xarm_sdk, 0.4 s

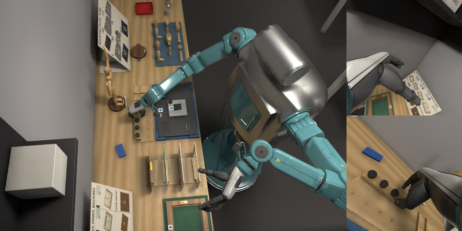R 572 -278 75, -1 0 -100, 96 -29 -1, 22, tips 15 21 124, 16 72 125, 6 43 74. L 510 309 609, 79 -37 -49, -37 -92 11, 96, tips 15 12 123, 21 -106 124, 4 -106 125. Base. Camera 705 472 1591, -19 -40 -90, -92 38 3
right.set_servo_cartesian([571.9, -278.1, 74.5, -179.6, -0.1, 72.9])
right.set_gripper_position(191)
right.move_thumb(15.1, 21.1, 124.2)
right.move_index(15.6, 72.0, 125.2)
right.move_middle(6.1, 43.5, 74.5)
left.set_servo_cartesian([509.8, 309.5, 608.6, 167.5, -59.7, -10.9])
left.set_gripper_position(850)
left.move_thumb(15.2, 12.0, 123.1)
left.move_index(21.2, -105.6, 124.2)
left.move_middle(4.1, -106.2, 125.3)
base.move(0.0, 0.0, 0.0)

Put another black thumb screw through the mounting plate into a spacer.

right.set_servo_cartesian([577.7, -270.6, 49.2, -179.6, -0.1, 72.9])
right.set_gripper_position(194)
right.move_thumb(15.0, 20.5, 123.9)
right.move_index(15.5, 71.8, 125.1)
right.move_middle(6.0, 43.6, 74.7)
left.set_servo_cartesian([510.0, 309.7, 608.5, 167.5, -59.6, -10.8])
